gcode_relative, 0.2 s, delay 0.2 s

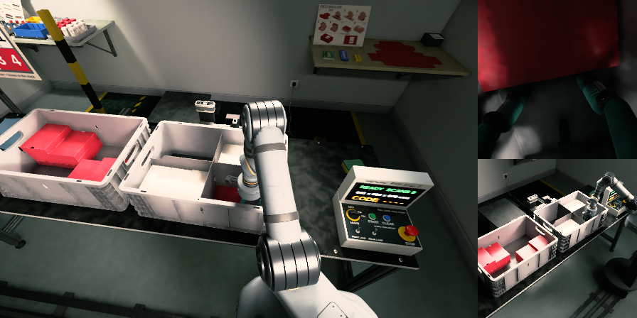R 478 220 36, 1 1 -100, 86 51 1, 74. Base. Head 10 49. Camera 18 182 870, 65 12 -75, 17 -98 0

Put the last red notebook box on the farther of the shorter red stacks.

G91 G1 X-0.6 Y4.7 Z0.3
